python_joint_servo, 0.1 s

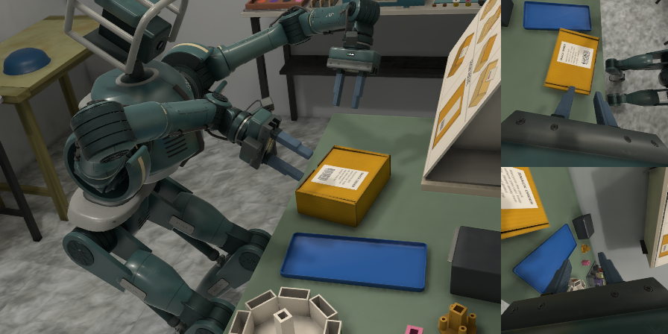R joints 139 36 -119 136 -125 84 22, 465 -155 927, 90 -16 -41, 41 -7 91, 50. L joints 103 42 -81 82 -54 90 -54, 486 134 913, -11 -54 -84, -98 20 0, 36. Torso joints 155. Base. Camera 783 -1037 1529, -37 76 -53, 93 35 -14
right.servo_j([2.428, 0.629, -2.079, 2.374, -2.183, 1.460, 0.388])
right.gripper.move(0.050)
left.servo_j([1.801, 0.733, -1.416, 1.438, -0.945, 1.573, -0.948])
left.gripper.move(0.036)
torso.move(0.155)
base.move(0.000, 0.000, 0.000)

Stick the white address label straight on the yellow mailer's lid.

finish()
